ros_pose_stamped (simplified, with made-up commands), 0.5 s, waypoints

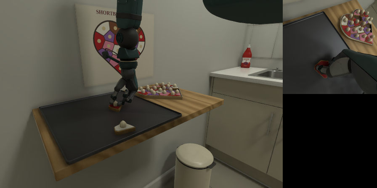R 472 69 22, -6 60 -80, 7 -80 -60, 0, tips 48 35 121, 20 43 118, 5 40 64. Base. Camera 26 406 234, 68 -68 -30, -71 -71 -1
pose: {position: {x: 0.4724, y: 0.0692, z: 0.0219}, orientation: {x: -0.947, y: -0.042, z: 0.016, w: 0.317}}
gripper: {position: 0.0000}
thumb: {thumb_x: 0.0476, thumb_y: 0.0348, thumb_z: 0.1212}
index: {index_x: 0.0200, index_y: 0.0431, index_z: 0.1177}
middle: {middle_x: 0.0051, middle_y: 0.0400, middle_z: 0.0643}
base: {forward: 0.0000, left: 0.0000, turn_left: 0.000}

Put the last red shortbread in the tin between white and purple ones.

pose: {position: {x: 0.4726, y: 0.0689, z: 0.0293}, orientation: {x: -0.947, y: -0.042, z: 0.016, w: 0.317}}
thumb: {thumb_x: 0.0447, thumb_y: 0.0391, thumb_z: 0.1210}
index: {index_x: 0.0200, index_y: 0.0433, index_z: 0.1183}
middle: {middle_x: 0.0051, middle_y: 0.0401, middle_z: 0.0643}
base: {forward: 0.0002, left: 0.0000, turn_left: 0.000}
